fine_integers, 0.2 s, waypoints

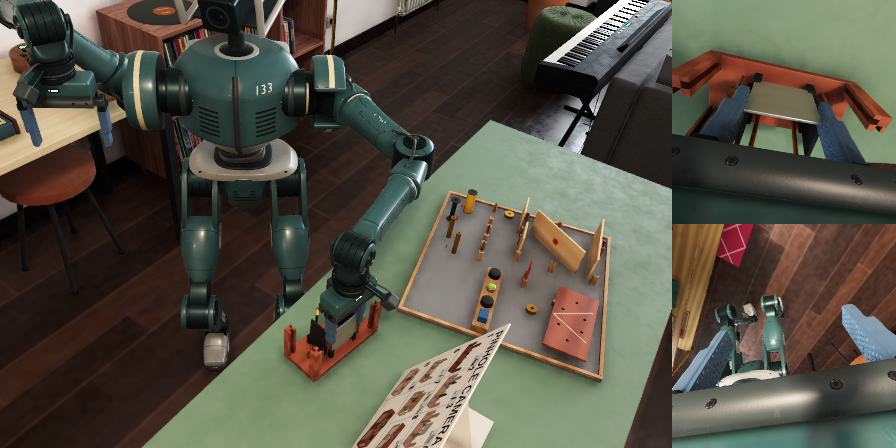R 393 -276 395, 0 0 -100, 0 -100 0, 110. L 583 216 78, 0 0 -100, 64 -77 0, 67. Base. Camera 1298 68 976, -75 12 -65, 10 99 7
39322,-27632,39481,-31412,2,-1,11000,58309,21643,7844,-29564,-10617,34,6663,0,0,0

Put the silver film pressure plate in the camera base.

39319,-27628,39484,-31413,2,-2,11000,58305,21637,7210,-29554,-10610,52,5666,-11,3,1
